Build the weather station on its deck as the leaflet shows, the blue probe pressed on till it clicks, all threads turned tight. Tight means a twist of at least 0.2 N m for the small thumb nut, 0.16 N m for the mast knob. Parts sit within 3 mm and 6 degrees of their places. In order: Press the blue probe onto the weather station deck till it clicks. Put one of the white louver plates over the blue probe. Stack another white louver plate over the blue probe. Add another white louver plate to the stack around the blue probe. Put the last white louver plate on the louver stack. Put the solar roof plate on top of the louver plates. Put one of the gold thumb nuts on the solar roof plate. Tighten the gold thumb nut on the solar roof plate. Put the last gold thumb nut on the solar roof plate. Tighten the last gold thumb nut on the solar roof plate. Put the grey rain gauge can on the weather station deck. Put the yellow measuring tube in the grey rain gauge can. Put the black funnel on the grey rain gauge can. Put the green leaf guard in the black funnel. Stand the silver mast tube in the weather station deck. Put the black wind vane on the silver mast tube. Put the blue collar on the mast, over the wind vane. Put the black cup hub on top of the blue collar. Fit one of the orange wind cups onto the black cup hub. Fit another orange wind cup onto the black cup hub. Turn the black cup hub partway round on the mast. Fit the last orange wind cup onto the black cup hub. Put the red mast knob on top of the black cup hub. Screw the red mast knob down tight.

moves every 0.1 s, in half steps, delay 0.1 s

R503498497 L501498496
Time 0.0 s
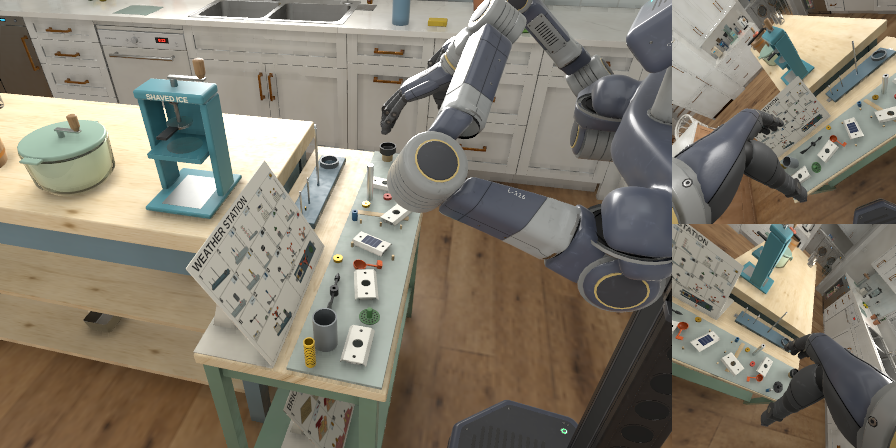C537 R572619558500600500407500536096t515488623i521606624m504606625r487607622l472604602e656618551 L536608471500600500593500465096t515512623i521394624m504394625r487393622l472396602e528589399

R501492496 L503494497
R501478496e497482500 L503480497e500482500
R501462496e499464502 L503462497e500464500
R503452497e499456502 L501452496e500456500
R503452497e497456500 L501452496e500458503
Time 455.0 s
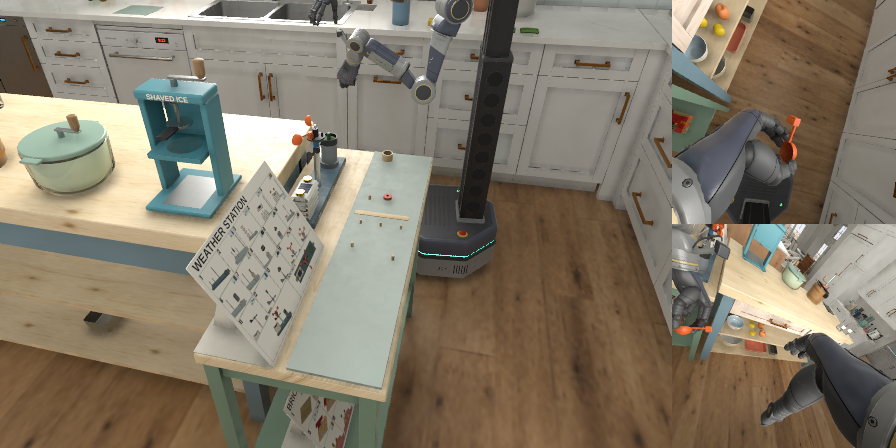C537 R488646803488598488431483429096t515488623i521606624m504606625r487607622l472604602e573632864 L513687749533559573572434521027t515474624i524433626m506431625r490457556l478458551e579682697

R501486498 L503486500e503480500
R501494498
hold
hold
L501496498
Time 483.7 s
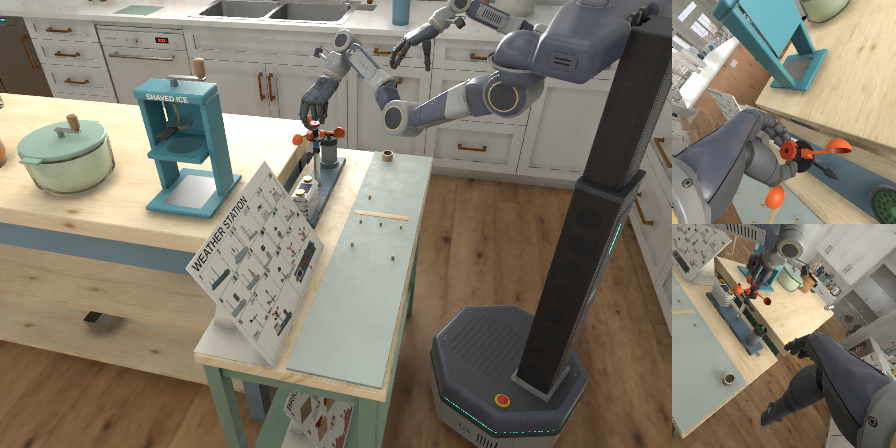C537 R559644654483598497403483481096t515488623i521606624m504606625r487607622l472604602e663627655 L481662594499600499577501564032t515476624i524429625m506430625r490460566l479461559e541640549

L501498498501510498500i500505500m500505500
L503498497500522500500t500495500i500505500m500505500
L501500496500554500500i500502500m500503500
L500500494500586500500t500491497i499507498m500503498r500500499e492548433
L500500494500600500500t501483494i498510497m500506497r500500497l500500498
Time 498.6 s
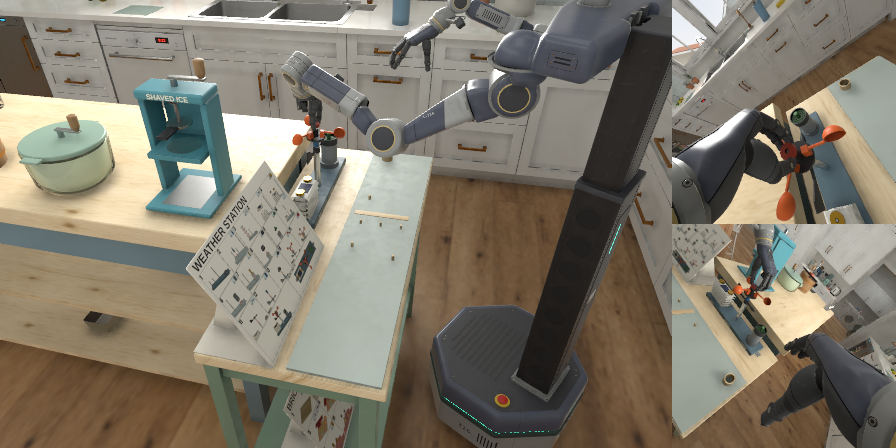C537 R559644654483598497403483481096t515488623i521606624m504606625r487607622l472604602e663627655 L480663594500600501486501401019t516471624i524436626m506439626r490458556l478458551e529640524

L500498497497496500500t500501500i500499500m500499500r500501501
L501498496497488500500t500502500i499498500m500498500
L501498496500476500500t499503500i499497500m500497500
L501500496500444500500t500504500i500496500m500496500e517536480
L503500497498414499500t499504500i500495500m500493500r500500503l501502502
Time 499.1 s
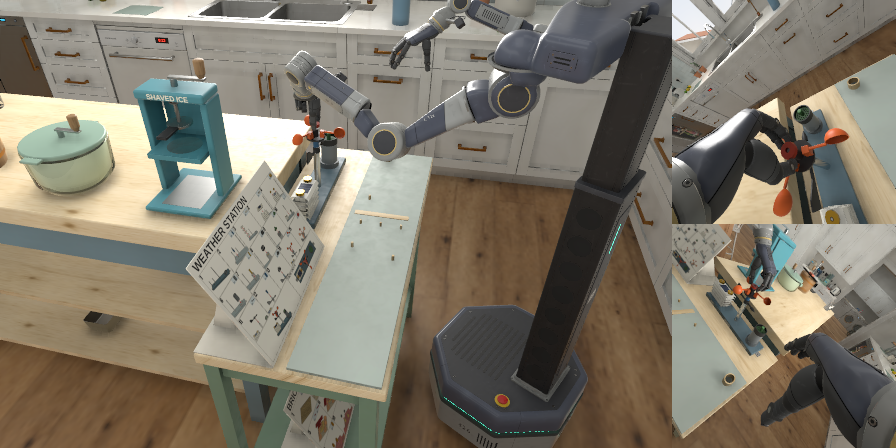C537 R559644654483599497403483481096t515488623i521606624m504606625r487607622l472604602e663627655 L480663594500600500501500400025t516474624i524432626m506435626r490459557l478458551e530642523

L507498498500402500500t499502500i500497499l501502505
L506498500500398500500r500499505l500501504
L506498500500398500500r500501505l500501503
L504498501500398500500r500501505
L504500501500398500500i500501500l500500502
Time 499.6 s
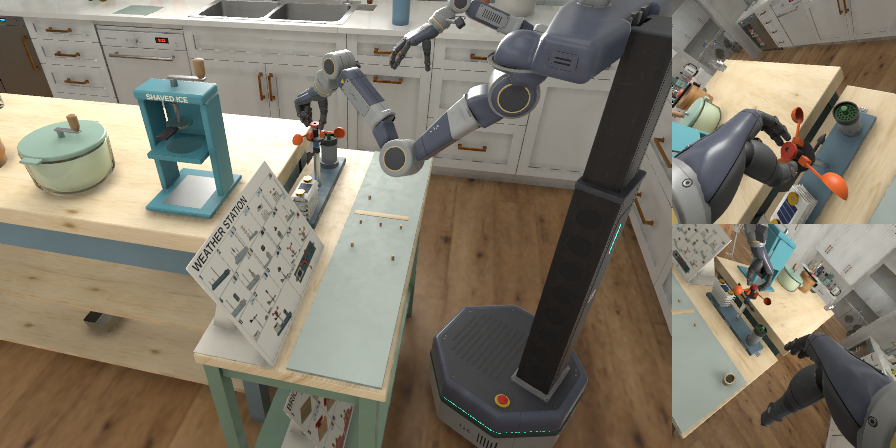C537 R559644654483599497403483481096t515488623i521606624m504606625r487607622l472604602e663627655 L480663593500600500581500441033t515477624i524429625m506429626r490460563l478461556e537653522

L504500501498398499500l500500502
L504500501498398499500e498466567
L503498500497398500500l501500502
L503498500497398500500
L504498501500404500500
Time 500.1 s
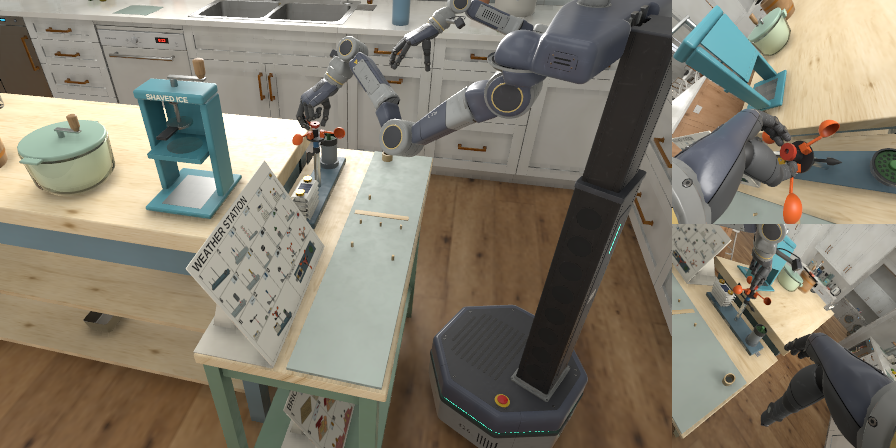C537 R559644654483599497403483481096t515488623i521606624m504606625r487607622l472604602e663627655 L481663594500600500595500532032t515477624i524430625m506429626r490460566l479461559e539648537

L506500500500440500500l500500501
hold
L501498496500498500500
hold
hold
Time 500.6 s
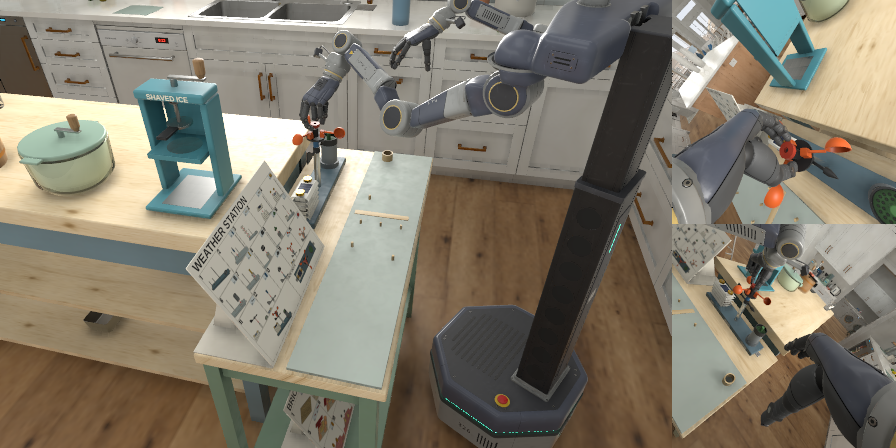C537 R559644654483598497403483481096t515488623i521606624m504606625r487607622l472604602e663627655 L481663594499600500577501564032t515477624i524430625m506429626r490460566l479461560e540640548

L501500498
Lt500492500i500507500m500506499
Lt500490500i500510500
L501498496500506500500t500496500i500504500m500506499
L501498496500514500500t500501500i499498500m500505500
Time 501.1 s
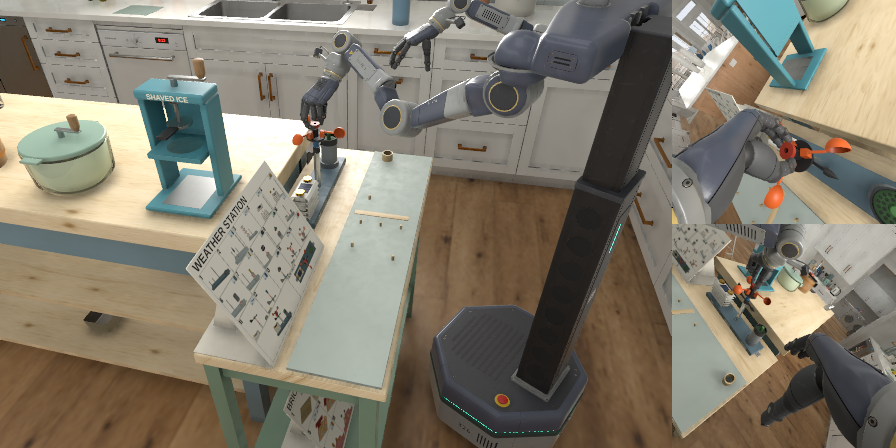C537 R559644654483598497403483481096t515488623i521606624m504606625r487607622l472604602e663627655 L481663594500600500577501563022t515471625i525434626m506434625r490460566l479461560e540640548

L501500498500536500500
L501500498500570500500t500495499i499504500m500500499e493540444
L500500497500594500500t501488497i499508499m500503498r500499498l500500498
L501500496500602500500t501483495i499511497m500506497r500500497l501500497
L500498497500602500500t501486496i499508498r500500497
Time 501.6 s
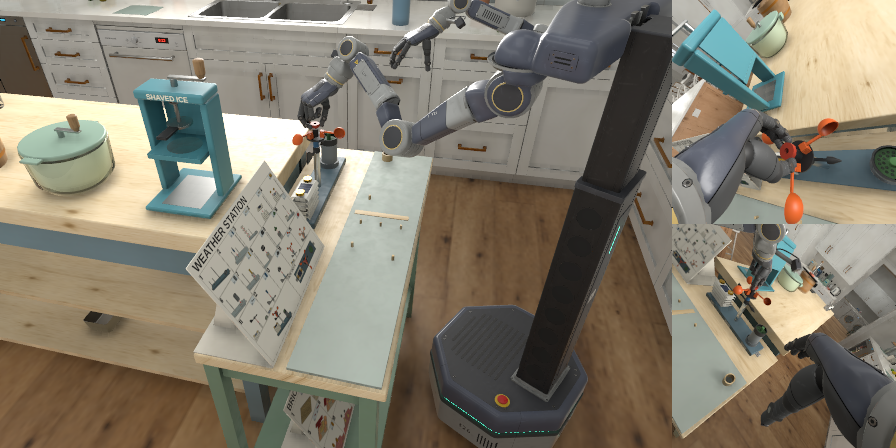C537 R559644654483598497403483481096t515488623i521606624m504606625r487607622l472604602e663627655 L481663594500600499599500511020t516471624i523435626m506436625r490460565l479461559e539648537

L500498497501602498500t500485496i499509498m500506498r500500497l501499497
L500498497501602498500t501483495i499509497m500507497r500500497
L500498497500602500500t501481494i499511497r500500497l500500498e481494457
L498498499502602501500r500500497l500500498
L498498499502604501500i498510497l500500498
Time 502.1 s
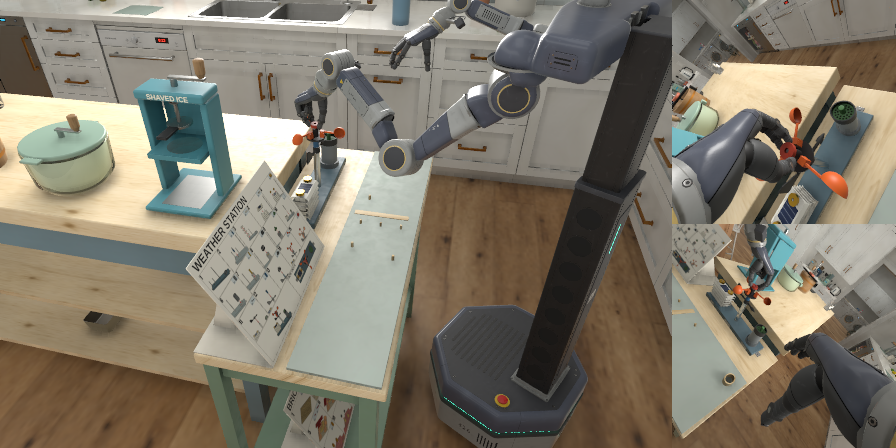C537 R559644654483598497403483481096t515488623i521606624m504606625r487607622l472604602e663627655 L480663594500600499566499424019t516470624i525436626m506437624r490460560l479460555e537653522

L498498499500604500500r500499498l500499498
L498500499500602500500
L500498500501580498500
L500498500501538498500r499499499l500499499
L501498498500510500500
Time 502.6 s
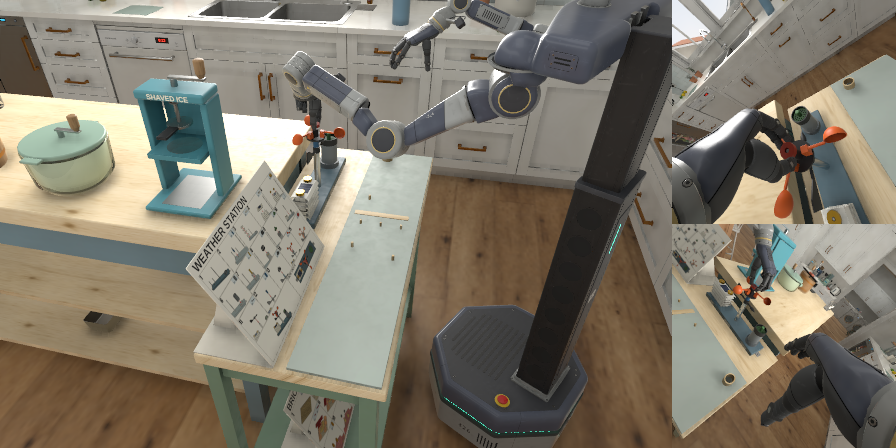C537 R559644654483598497403483481096t515488623i521606624m504606625r487607622l472604602e663627655 L480663594500600500488500401019t517470624i524435626m506437624r490459558l479459552e529641523

hold
L501498498t499481494i498511496m500506498r500499499l500500499
Lt499490497i499506498m500503499
Lt500501500i500500501m500501500r500500501l500500501
L501498498497492500500t500502500i500499500m500499500r500501501l500500501
L501498498498484499500t500503500i500498500m500497500
L503500497500460500500t500503500i500496500m500496500
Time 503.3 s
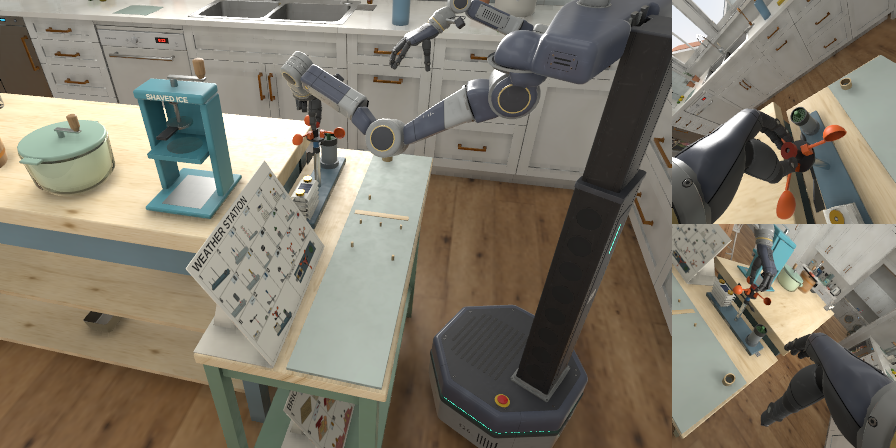C537 R559644654483598497403483481096t515488623i521606624m504606625r487607622l472604602e663627655 L480663594500600500489500401022t517472624i525434626m506436625r490458557l478458552e528640523

L504500495499428502500t499504500i499495500m500496500r500500502l501500501
L505500497500406500500i499497499m500496500l500500501
L505498497500400500500t498502500r500501506l501502503
L506498500500398500500l500501503
L504498501500398500500r500500504
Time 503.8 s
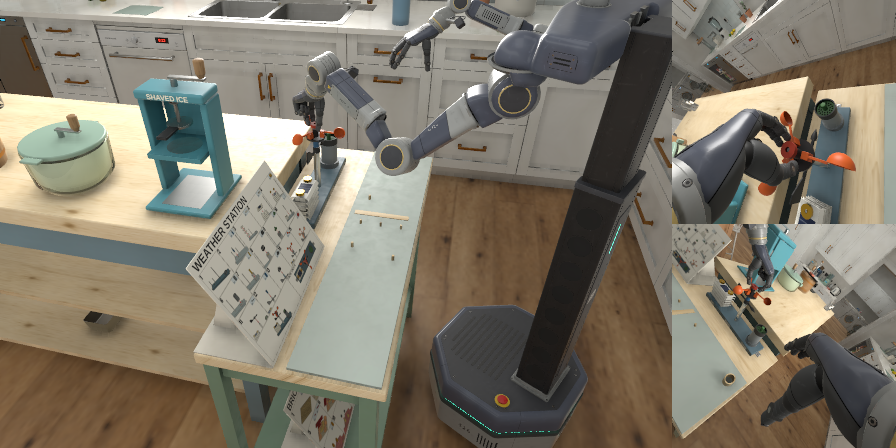C537 R559644654483599497403483481096t515488623i521606624m504606625r487607622l472604602e663627655 L480663593500600500553500415032t516476624i524429625m506430625r490459560l478459554e535652520

L504500501500398500500r500500502l501502503e509498539
L504500501498398499500r500500502l501502503
L503500500498398499500i500501500l501501503
L503500500498398499500r500500501
L503498500497398500500
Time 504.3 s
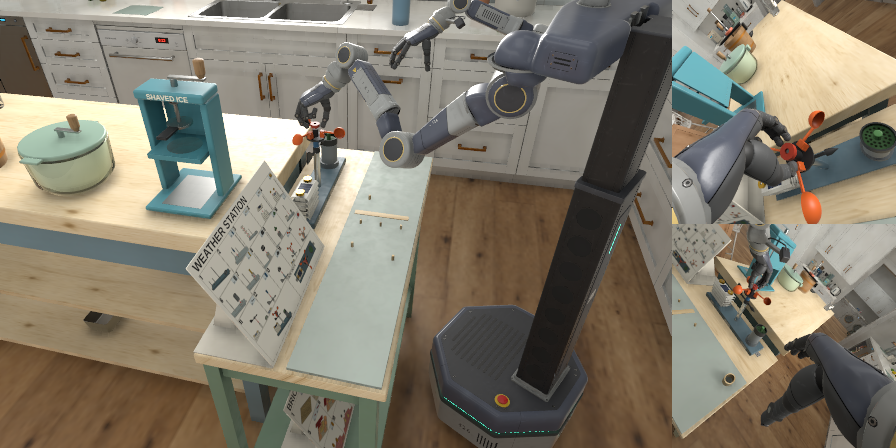C537 R559644654483599497403483481096t515488623i521606624m504606625r487607622l472604602e663627655 L480663594500600501600500495032t515477624i524429625m506430625r490460565l479462558e538651531

L504498501497398500500
L506498500500422500500
L504498498500462500500
hold
hold
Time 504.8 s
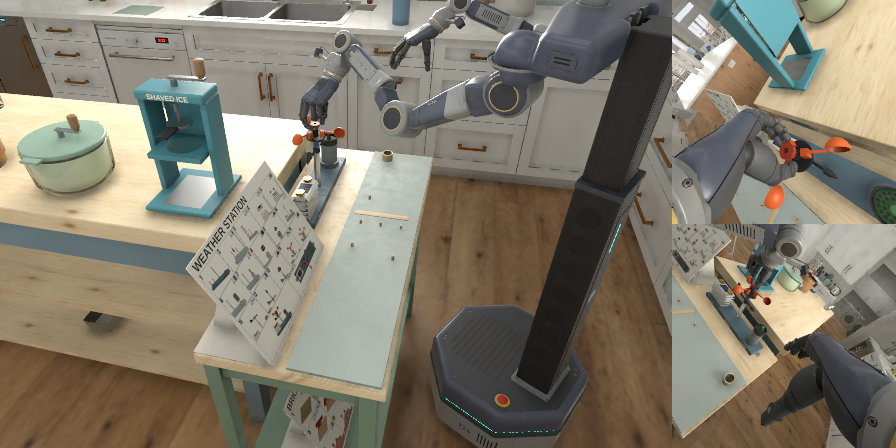C537 R559644655483598497403483481096t515488623i521606624m504606625r487607622l472604602e663627655 L481663594500600500577500564032t515477624i524430625m506430625r490460566l479461559e540640548

hold
Lt500495500i500507500m500507500
L501500498500504500500i500510500m500509500
L501500498500510500500t500495500i500504500m500504500
L503500497500520500500t500496500i500498500m500498500e494510482
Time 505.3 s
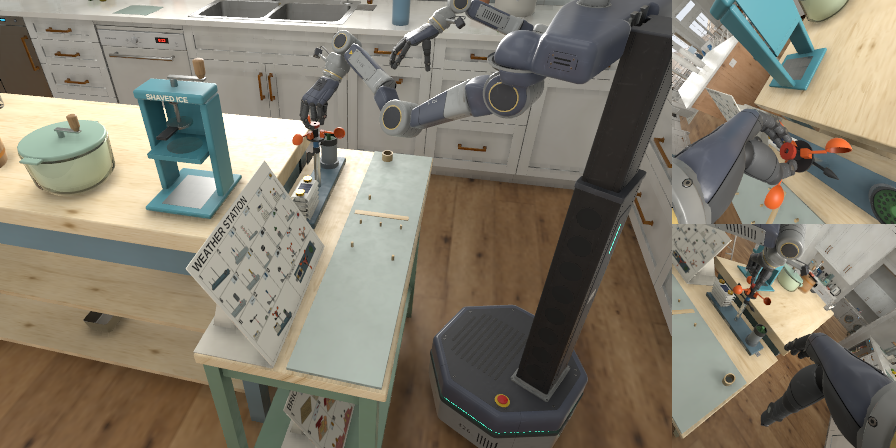C537 R559644654483598497403483481096t515488623i521606624m504606625r487607622l472604602e663627655 L481663594500600500577500563024t515473624i524435625m506435625r490460566l479461559e540640548

L503500497500552500500t500496499i499502499m500502499
L501500496500586500500t500490497i499508498m500507498r500500498l500499498
L500500494500600500500t500484494i499511497m500511496r500500497
L500498494500602500500t500482494i499510497m500510496l501500497
L500498494500602500500r500500497l501499498e494526431
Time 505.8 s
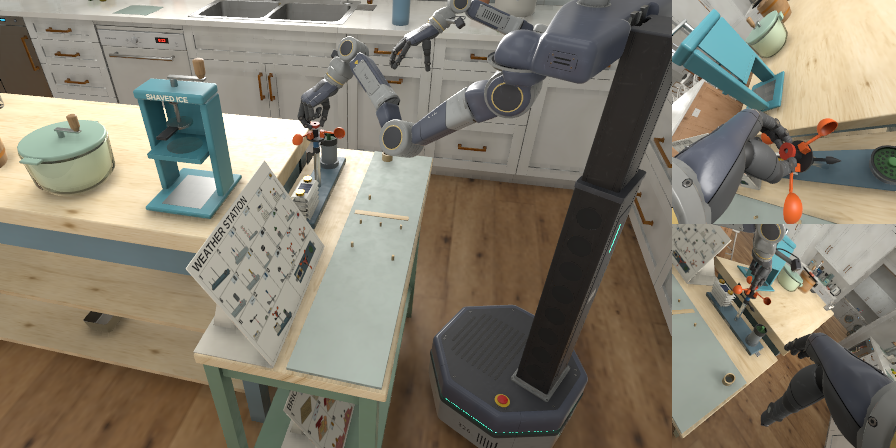C537 R559644654483598497403483481096t515488623i521606624m504606625r487607622l472604602e663627655 L481663594500600500599500511020t516471624i524436625m506436625r490460564l479461558e539649535

L500498494501604498500r500500497l501499498
L498498496501604498500l500500498
L498498496502602501500r500500497l500500498
L498498496502602501500
L497498497501602498500t499482495r500499497l500499498
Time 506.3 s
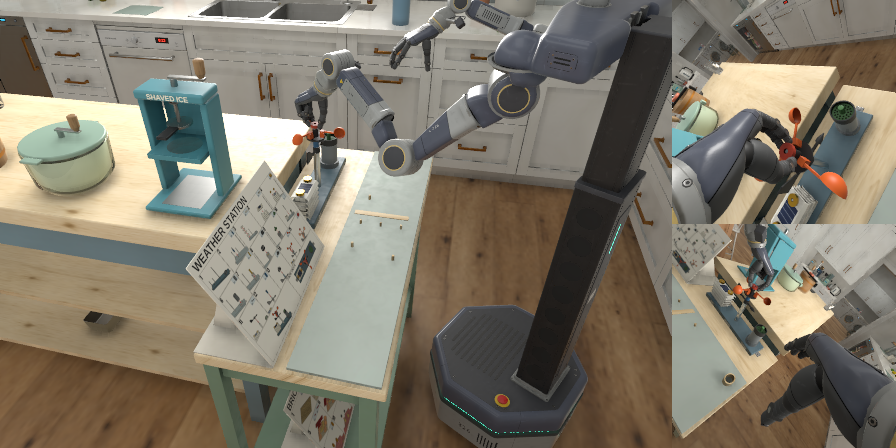C537 R559644654483598497403483481096t515488623i521606624m504606625r487607622l472604602e663627655 L481663594500600499565499424019t517471624i524437625m506436625r490460560l479460554e536653521

L497498497501602498500
L497498497503596500500
L497496497503560500500t499482494r500499498l500499499
L497496497503522500500
hold
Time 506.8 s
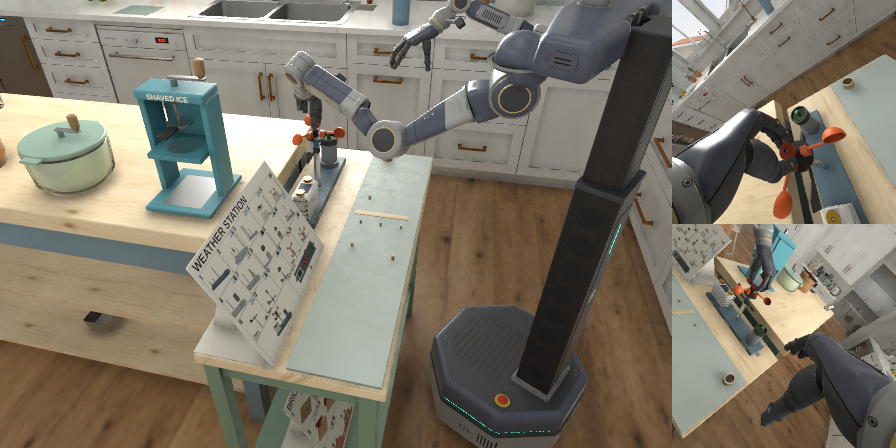C537 R559644654483598497403483481096t515488623i521606624m504606625r487607622l472604602e663627655 L480663594500600500488500401019t517470624i524437625m507436624r490459557l479459552e529640523

L498496499500500500500t498482494i498509498m499509497r499498499l500500499
hold
Lt498487496i499507498m500507498r500499500
L497498497500498500500t499495499i500502499m500502499r500501500
L497498497500496500500t500501500i500499500m500499500l500500501
L498498499500488500500t500502500i500498500m500498500r500501500
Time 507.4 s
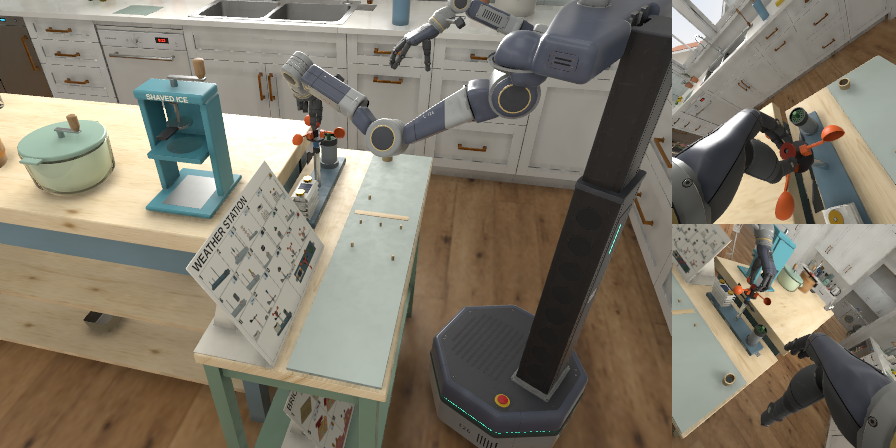C537 R559644654483598497403483481096t515488623i521606624m504606625r487607622l472604602e663627655 L480663594500600500486500401020t517471624i524436625m506436625r490457556l478458551e528640523

L500498497500474500500t500503500i500497500m500497500
L501500496500444500500t499504500i500496500m500496500
L503498497498414499500
L503498497500400500500t500502500
L504498498500398500500t499501500m500499500r500500503l501501503e526532501
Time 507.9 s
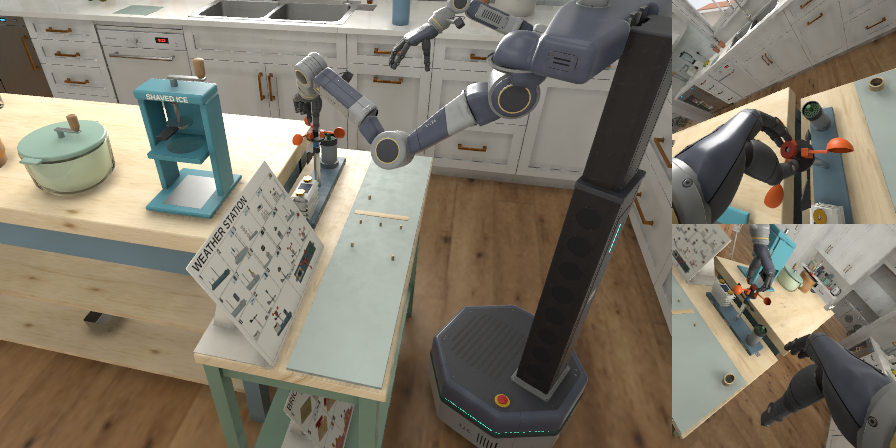C537 R558644654483599497403483481096t515488623i521606624m504606625r487607622l472604602e663627655 L480663594500600500527500404029t517476624i524431625m506431625r490458556l478458551e533648520

L506498500500398500500i500499500m500499500r500501503
L504498501500398500500t498501500m500499500r500502507l501502505
L504500501500400500500i499499500r500501505l500500503
L503500500497398500500r500500504l500500503
L503498500497398500500r500500502l500500502
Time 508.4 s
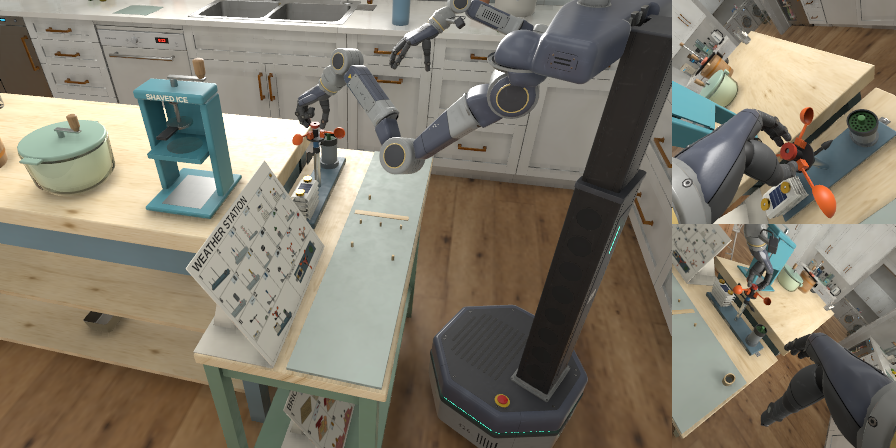C537 R559644654483599497403483481096t515488623i521606624m504606625r487607622l472604602e663627655 L480663594500600501594500466032t515477624i524430625m506430625r490460562l478460556e538653526

L503498500500398500500r500500502e497454574
L503500500500398500500r500500502
L503498500498404499500l501500501
L506498500498440499500
Ll500501501
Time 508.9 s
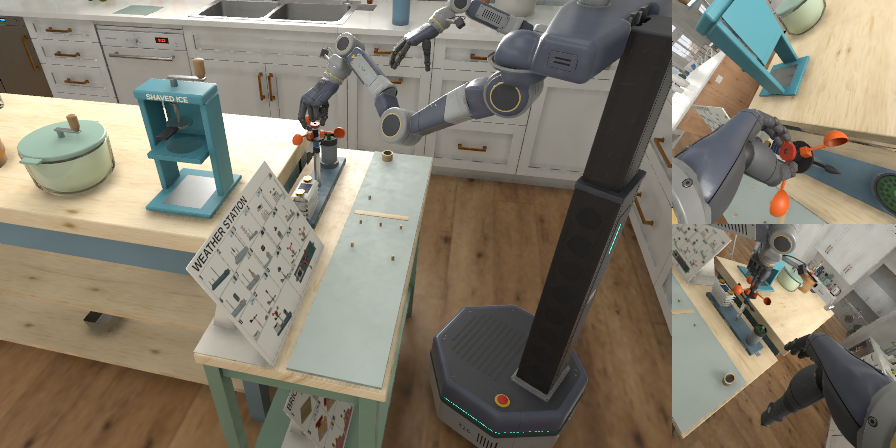C537 R559644654483599497403483481096t515488623i521606624m504606625r487607622l472604602e663627655 L481663594500600500582500557032t515477624i523430625m506430625r490460566l478460559e539641545

Ll500501501
hold
hold
hold
Lt500492500i500505500m500505500
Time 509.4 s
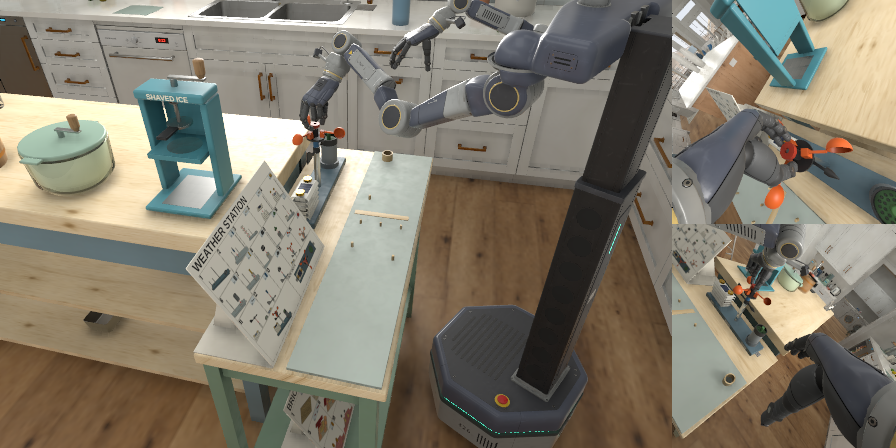C537 R559644654483598497403483481096t515488623i521606624m504606625r487607622l472604602e664627655 L481663594500600500577500564032t515477624i523430625m506430625r490460566l479461560e539639547

L501498498500502500500t500490500
L501498498500510500500t500495500i500505500m500505500
L501498496500522500500t500501500i500506500m500505500
L500500494502552501500t500496498i500503499m500502499
L500500494500584500500t501486496i499505498m500504498r500500498l500499498
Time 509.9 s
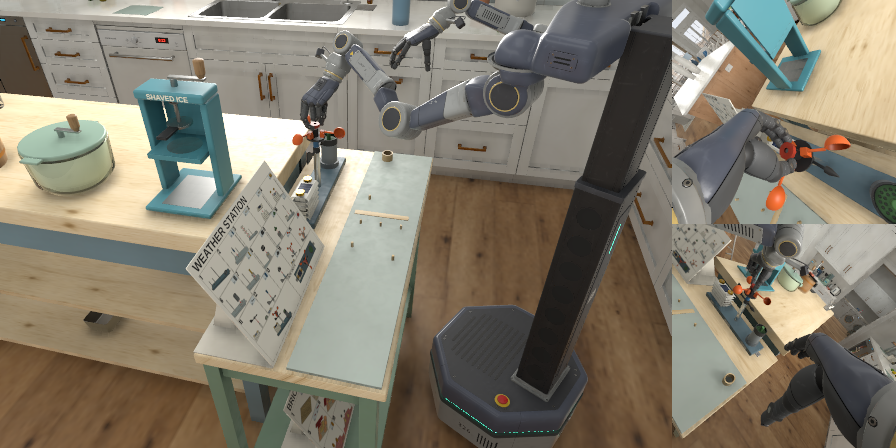C537 R559644654483598497403483481096t515488623i521606624m504606625r487607622l472604602e663627655 L481663594500600499582500557023t515472625i524434626m506435626r490460566l479461560e539641546

L501500496500600500500t501478493i499507497m500506497r500500497l501500497e493546423
L500498497500604500500t501481495l501500497
L498498496500604500500t501481494i499510497m500507497r500500497l501499497
L497498497503602500500r500500497l501500497
L497498497503602500500r500500497l500500498
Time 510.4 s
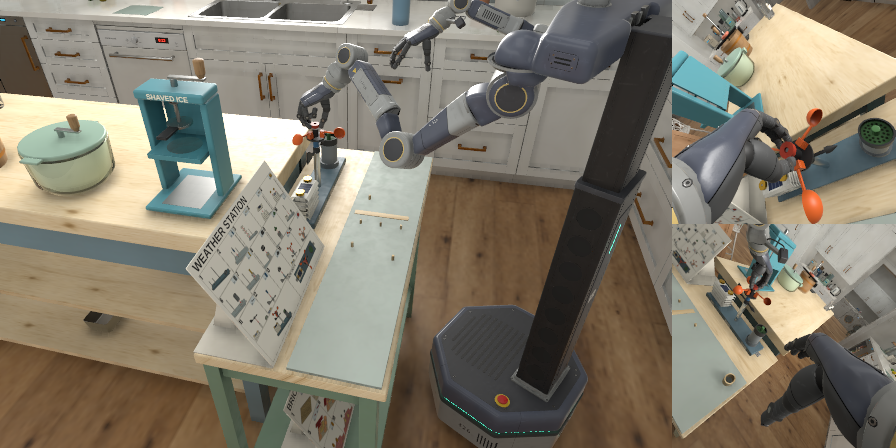C537 R559644654483598497403483481096t515488623i521606624m504606625r487607622l472604602e663627655 L481663594500600499596500472019t516469624i524435625m506436625r490460563l479461556e538652527

L498498499500602500500r500500497l500500498
L497498500500602500500
L497498500501604498500r500499497l500499498
L498498499501604498500
L500498500501596498500
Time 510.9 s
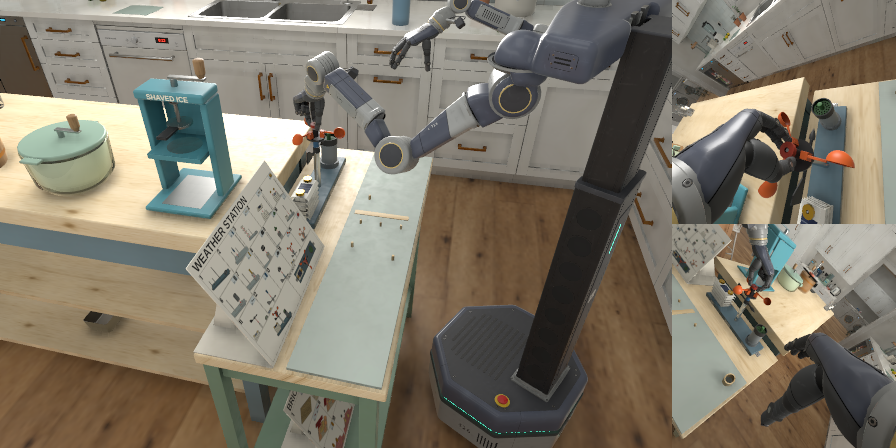C537 R559644654483598497403483481096t515488623i521606624m504606625r487607622l472604602e663627655 L480663594500600499531499405019t516469624i524435625m506437624r490460558l479460553e533648520

L500496500503560500500t500482494m499506498r499499499l500499499
hold
hold
Lr500499499
Lt499486496i499508498m500504498
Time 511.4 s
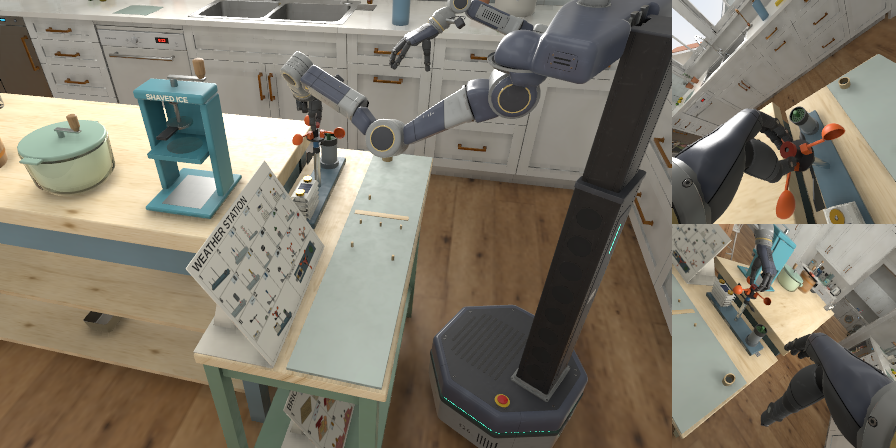C537 R559644654483598497403483481096t515488623i521606624m504606625r487607622l472604602e663627655 L480663594500600501486500401019t516469624i524435625m506437625r490458557l478459551e528640523

Lt500495499i500503500m500502500
L501498498498496499500t500501500i500499500m500499500r500501500
L501498498498488499500t500502500i500498500m500498500
L503498500500476500500t500503500i500497500m500497500
L503498497500446500500t500504500i500496500m500496500e515534479
L504500495500414500500i500498500
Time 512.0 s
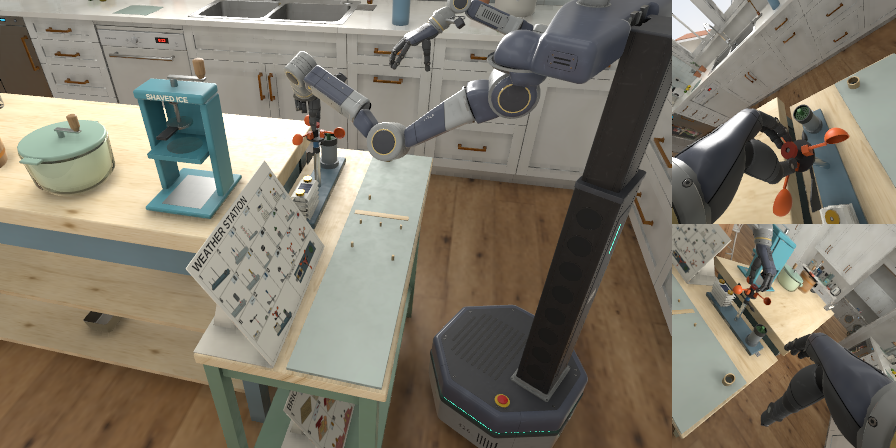C537 R559644654483599497403483481096t515488623i521606624m504606625r487607622l472604602e663627655 L480663594500600500501500400025t516473624i524431626m506434625r490459556l478459551e529642522

L505500497500400500500m500498500r500500501l500500501
L506498500500398500500t499502500m500498500r500501502l500500503
L504498501500398500500r500501505l500501503
L504500501500398500500i499500500l501502505
L504500501500398500500
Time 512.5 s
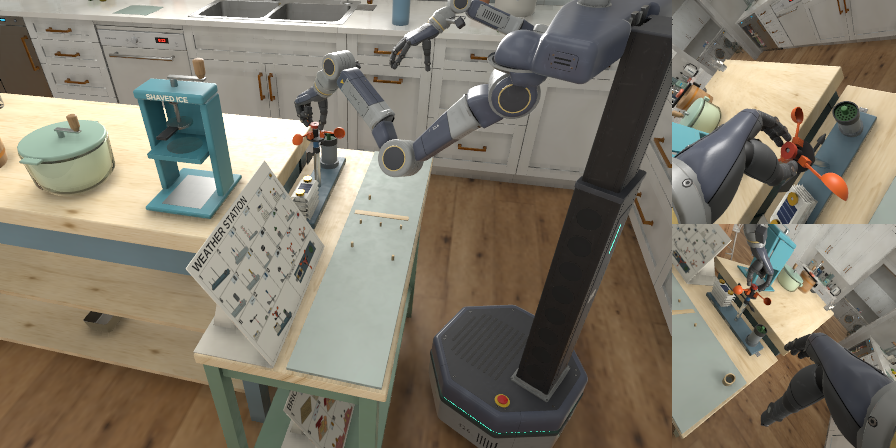C537 R559644654483599497403483481096t515488623i521606624m504606625r487607622l472604602e663627655 L480663594500600500581500441031t516476624i524430626m506430625r490460560l478459554e537653521

L503498500500398500500r500500502l500500503
L503498500498398499500m501499501r500500502l500500502e496464568
L504500498498398499500r500500502
L503500500497398500500r500500502
L504498501497404500500r500500502l501500501
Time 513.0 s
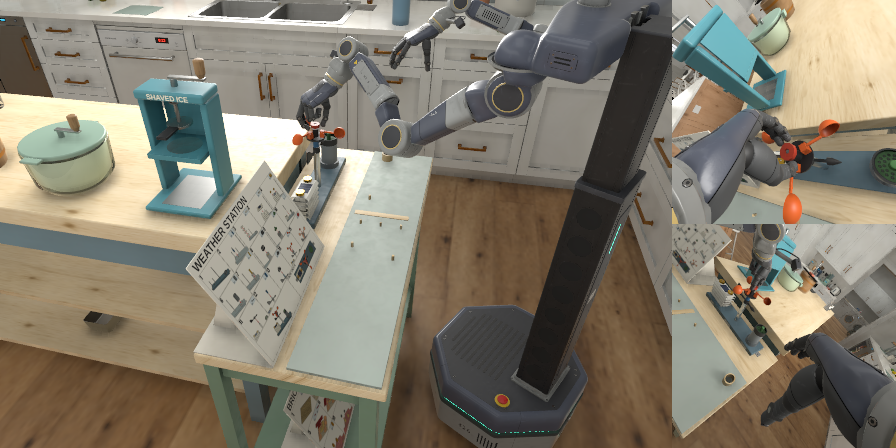C537 R559644654483599497403483481096t515488623i521606624m504606625r487607622l472604602e663627655 L481663594500600501595500532032t515477624i523430626m507429626r490460564l478460558e538648536

L506498500500440500500r500500502
L504498498500478500500
hold
L501498496
hold
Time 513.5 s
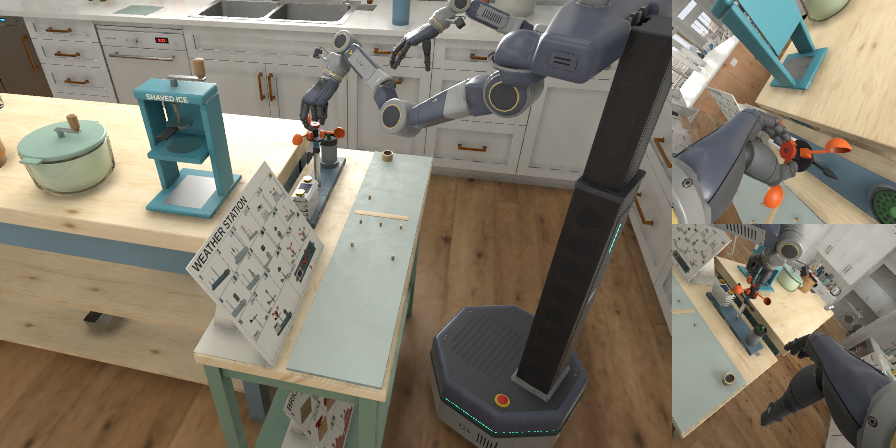C537 R559644654483598497403483481096t515488623i521606624m504606625r487607622l472604602e663627655 L481663594499600500576501565032t515477624i523430626m507429626r490460566l479460559e539639548

hold
L501500498500502500500t500495500i500506500m500506500
L501498498500504500500
L501498496500510500500i500506500m500506500
L501498496500522500500t499496500i500501500m500506500
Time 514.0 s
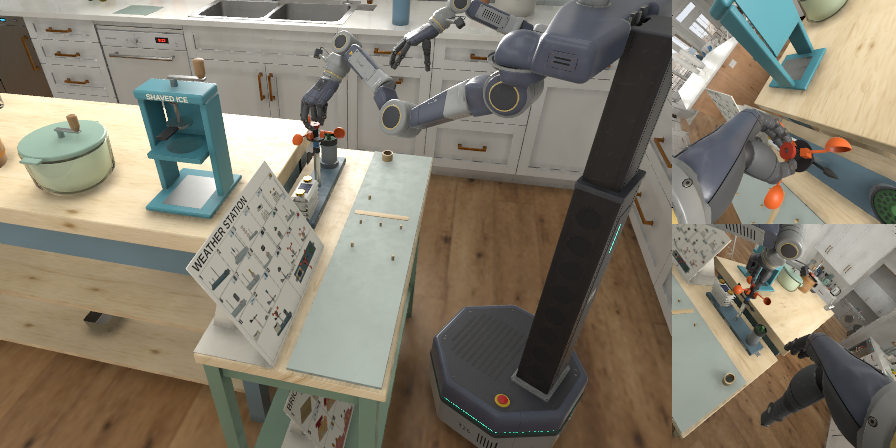C537 R559644654483598497403483481096t515488623i521606624m504606625r487607622l472604602e663627655 L481663594500600499578501563024t516473624i524434626m507434626r490460566l479460559e539639547

L500500497500552500500t499500500i500502499m500502499
L500500497501584498500t500492498i500506498m499504498r500500499l500500499e492546433
L501500496501598498500t501485496i499509498m499506497r500500497l500500497
L501498496500600500500t501486496i499508498
L500498497500602500500t501486496i499509498r500500497
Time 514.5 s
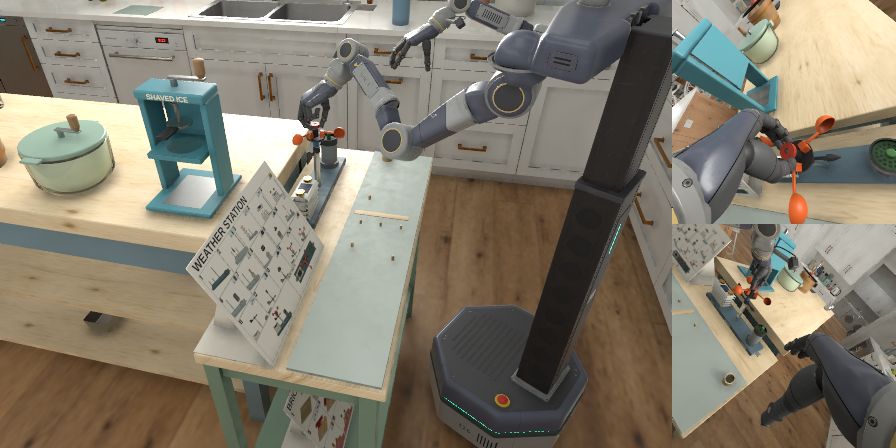C537 R559644654483598497403483481096t515488623i521606624m504606625r487607622l472604602e663627655 L481663594500600500600500502019t516471624i524435626m506437625r490460564l479460557e538649534

L500498497502602501500t501485495i498510497m500506497r500500497l501499498e493514441
L500498497502600501500t501483495i498511497m500507497l501499498
L500498497500600500500t501482494r500500497l500499498
L498498499501602498500l500500498
L498498499501596498500i498512496r500499497l500500498
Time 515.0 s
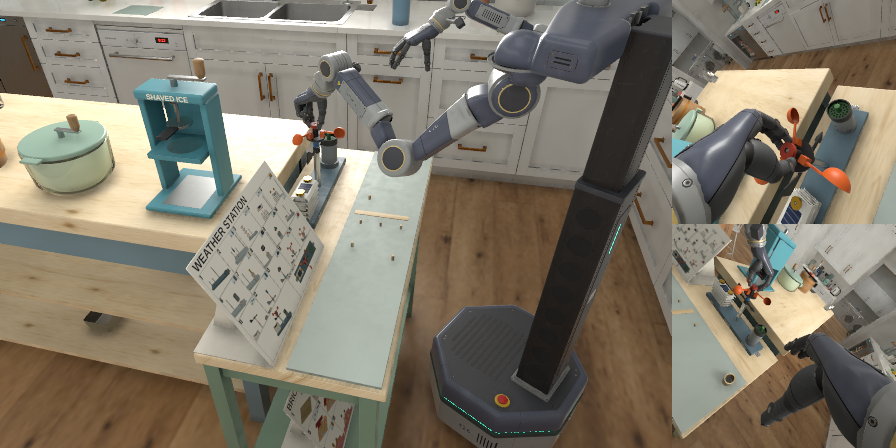C537 R559644654483598497403483481096t515488623i521606624m504606625r487607622l472604602e663627655 L480663594500600499559500419019t516470624i524435626m506438625r490460560l479459554e536652520

L500496497503560500500
Ll500499498
L500496497500502500500
Lr499499499
Lt501487496i499509497m500505498
Lt500495499i500503499m500502499r500499500
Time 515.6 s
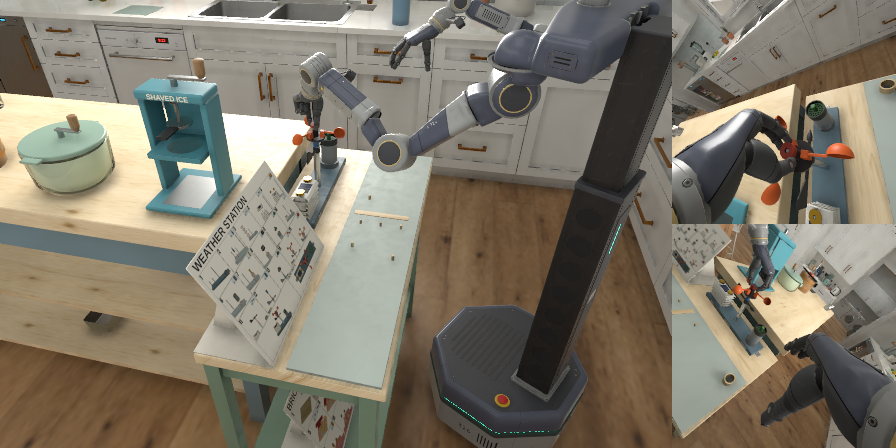C537 R559644654483598497403483481096t515488623i521606624m504606625r487607622l472604602e663627655 L480663594500600501527501404019t516470624i523435626m506438625r490459557l478458551e532648519

L501498498500496500500t500501500i500499500m500499500r501501501
L501498498500488500500t500502500i500498500m500498500
L503498497498476499500t500503500i499497500m500497500
L504500498498446499500t500504500i499496500m500496500
L504500498500416500500t499504500i500497500m500494500r500501502l500500503
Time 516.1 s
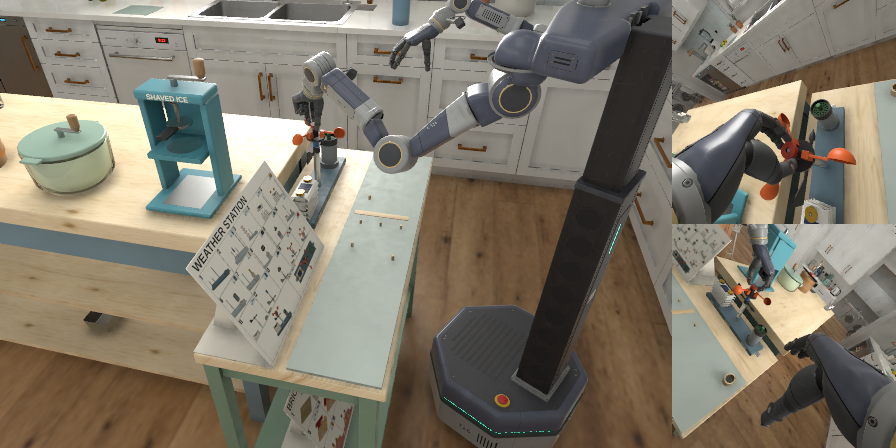C537 R559644654483599497403483481096t515488623i521606624m504606625r487607622l472604602e663627655 L480663594500600500541500409025t516473624i523432626m506435625r491459557l478458551e533649519

L506498500500402500500r499499505l500501504
L506498500500400500500r499500505l500501503e509504532
L504500501499400502500r500501503l501502504
L503500500499400502500r500501503
L503498500500400500500l501501503
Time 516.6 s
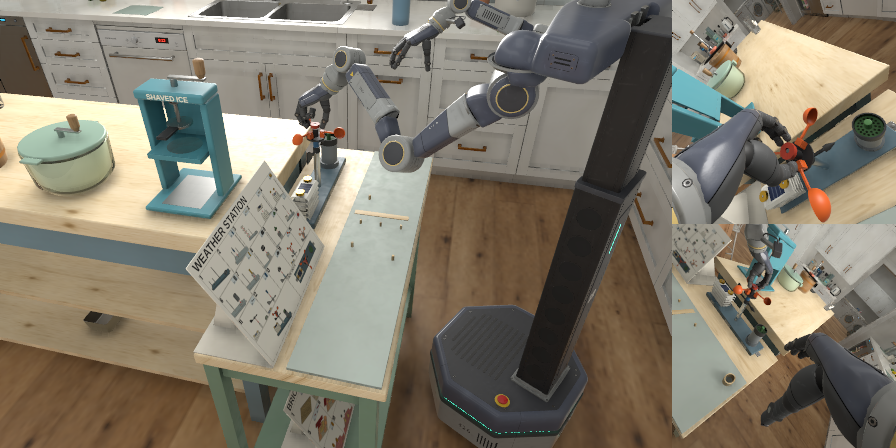C537 R559644654483599497403483481096t515488623i521606624m504606625r487607622l472604602e663627655 L480663594500600500597500477032t515477624i523430626m506430625r490460563l479460557e537653525

L503498500498398499500r500500502l500500502
L504500498498398499500
L506500500499406502500r500499501l500500501e503438576
L506498500499442502500
L503496497500480500500
